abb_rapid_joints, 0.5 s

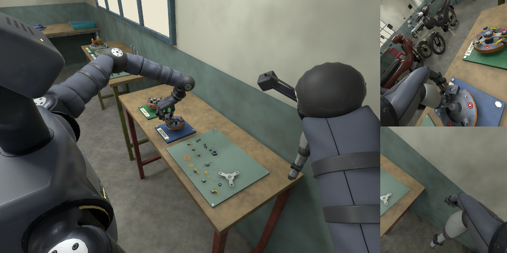R joints 99 60 -62 111 -101 98 -133, 506 -275 356, 0 0 -100, 100 0 0, 96, tips 15 -12 123, 21 106 124, 4 106 125, -13 107 122, -28 104 102. L joints 105 39 -133 70 107 -100 169, 520 408 78, 0 1 -100, 84 -54 0, 17, tips 15 -31 125, 24 -62 125, 6 -62 125, -10 -43 56, -22 -42 51. Torso joints 704. Base. Camera 131 -389 672, 45 67 -60, 83 -56 0
T_ROB_R: MoveAbsJ [99.5,59.9,-62.1,111.1,-101.1,98.2,-133.1], vmax, fine, tool0;
T_ROB_R: g_MoveTo 96.0;
T_ROB_R: Set_thumb [14.9,-12.0,123.1];
T_ROB_R: Set_index [21.1,105.6,124.2];
T_ROB_R: Set_middle [3.9,106.3,125.3];
T_ROB_R: Set_ring [-12.5,106.7,121.6];
T_ROB_R: Set_little [-28.1,104.3,102.2];
T_ROB_L: MoveAbsJ [105.2,39.1,-133.2,70.5,107.0,-100.3,169.3], vmax, fine, tool0;
T_ROB_L: g_MoveTo 16.7;
T_ROB_L: Set_thumb [14.5,-30.6,124.7];
T_ROB_L: Set_index [23.7,-62.4,125.3];
T_ROB_L: Set_middle [6.3,-62.2,125.4];
T_ROB_L: Set_ring [-10.1,-43.1,55.8];
T_ROB_L: Set_little [-21.7,-41.6,51.2];
Set_torso [703.7];
Set_base [0.0,0.0,0.0];

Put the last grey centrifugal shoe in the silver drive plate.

T_ROB_L: MoveAbsJ [104.2,39.0,-132.9,70.0,106.9,-99.9,169.6], vmax, fine, tool0;
T_ROB_L: g_MoveTo 1.9;
T_ROB_L: Set_thumb [15.7,-48.3,118.8];
T_ROB_L: Set_index [22.5,-54.2,122.3];
T_ROB_L: Set_middle [5.5,-54.0,121.8];
T_ROB_L: Set_ring [-10.2,-43.4,55.5];
T_ROB_L: Set_little [-21.3,-41.6,51.2];
